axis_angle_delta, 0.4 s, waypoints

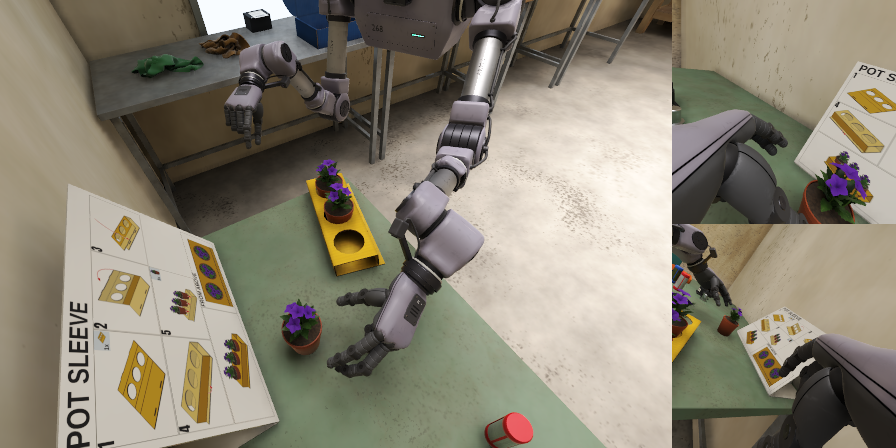R 522 -165 998, 44 23 -87, 77 40 50, 47, tips 15 4 124, 24 88 125, 5 43 74, -11 40 66, -27 37 59. L 783 294 964, 45 -67 -59, -85 -52 -6, 89, tips 15 5 125, 25 -99 126, 5 -99 126, -11 -40 66, -27 -37 60. Base. Camera 936 416 1445, -52 -41 -75, -58 81 -4

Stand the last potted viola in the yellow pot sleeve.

right position: 0.0 0.0 0.0; gripper: 4.7; thumb: 0.0 0.0 0.0; index: 0.0 0.0 0.0; middle: 0.0 0.0 0.0; ring: 0.0 0.0 0.0; little: 0.0 0.0 0.0
left position: -0.5 -1.5 -0.2; rotation: -0.05 -0.01 -1.00 2.9; gripper: 8.9; thumb: 0.0 0.0 0.0; index: 0.0 0.0 0.0; middle: 0.0 0.0 0.0; ring: 0.0 0.0 0.0; little: 0.0 0.0 -0.1
base: 0.0 0.0 0.0
